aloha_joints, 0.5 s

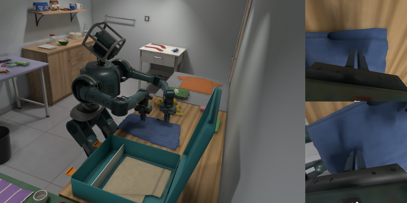R joints 94 24 -98 116 -91 74 2, 355 -7 848, 1 15 -99, 100 -1 1, 8. L joints 76 24 -77 87 -104 95 139, 500 83 827, 2 -1 -100, 98 -21 2, 10. Torso joints 303. Base. Camera 809 -1247 1646, -27 85 -45, 93 35 9
[1.320, 0.414, -1.353, 1.512, -1.819, 1.655, 2.421, 0.09, 1.635, 0.414, -1.717, 2.019, -1.586, 1.290, 0.043, 0.08, 0.303, 0.000, 0.000, 0.000]

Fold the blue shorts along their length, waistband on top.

[1.297, 0.432, -1.361, 1.591, -1.830, 1.653, 2.481, 0.09, 1.587, 0.156, -1.738, 2.014, -1.681, 1.277, 0.312, 0.08, 0.303, 0.000, 0.000, 0.000]
